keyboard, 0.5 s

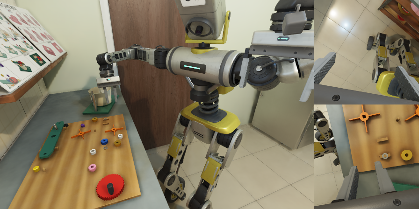R -244 332 737, 11 95 -30, -94 0 -33, 31. L 257 132 339, 0 100 0, -67 0 74, 110. Base. Camera 441, -1 44 90, 100 3 0

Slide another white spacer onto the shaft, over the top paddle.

R> d36 f34 s111 k1 q9
